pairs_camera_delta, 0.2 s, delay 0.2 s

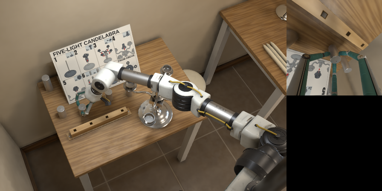R -298 60 1672, -44 43 79, -78 26 -57, 36, tips 0 -22 201, 22 13 201, -21 13 201. Base. Camera 1552, 4 -50 -86

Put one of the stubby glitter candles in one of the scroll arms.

position x=+5 y=-5 z=-10 grip=-16 thumb thumb_x=+0 thumb_y=+13 thumb_z=-6 index index_x=-19 index_y=-10 index_z=-8 middle middle_x=+18 middle_y=-11 middle_z=-8 | base forward=+0 left=+0 turn_left=+0.0
